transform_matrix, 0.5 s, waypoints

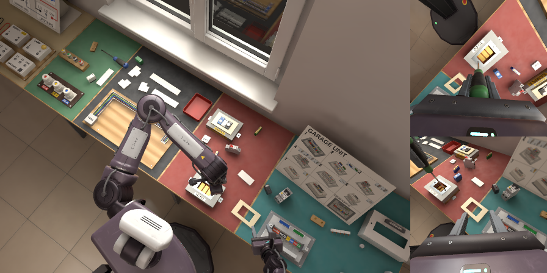R 417 -178 167, 41 58 -70, 82 -58 0, 50. L 391 76 195, 2 0 -100, 56 83 1, 29. Base. Camera 146 -132 1508, 26 28 -92, 75 -66 1
right matrix: 0.406 0.817 0.410 0.417 0.576 -0.577 0.579 -0.178 0.710 0.001 -0.704 0.167; gripper: 0.050
left matrix: -0.826 0.564 0.022 0.391 0.564 0.826 0.001 0.076 -0.018 0.013 -1.000 0.195; gripper: 0.029
base: 0.000 0.000 0.000

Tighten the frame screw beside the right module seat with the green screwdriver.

right matrix: 0.406 0.817 0.410 0.418 0.576 -0.577 0.579 -0.177 0.709 0.002 -0.705 0.167
left matrix: -0.827 0.562 0.022 0.391 0.562 0.827 0.000 0.075 -0.018 0.013 -1.000 0.187; gripper: 0.000
